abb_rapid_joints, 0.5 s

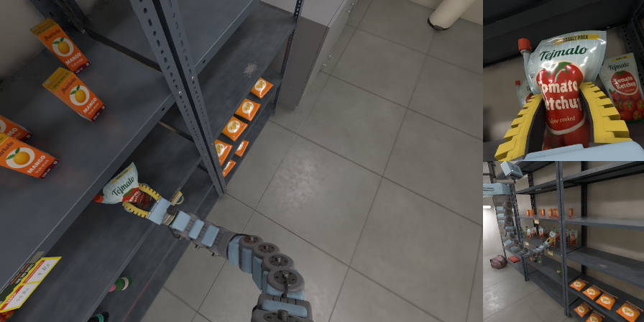R joints -61 -4 14 17 -138 -21 -9, 552 259 124, 67 55 50, 63 -77 0, 43. Torso joints 422. Base. Camera 272 -21 818, 34 -14 -93, -38 -93 0
MoveAbsJ [-61.5,-3.8,14.2,16.7,-137.8,-20.7,-9.1], vmax, fine, tool0;
g_MoveTo 43.2;
Set_torso [421.5];
Set_base [0.0,0.0,0.0];

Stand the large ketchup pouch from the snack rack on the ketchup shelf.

MoveAbsJ [-62.1,-3.7,14.2,16.3,-137.9,-21.1,-8.6], vmax, fine, tool0;
g_MoveTo 65.2;
Set_base [0.2,-0.2,0.0];
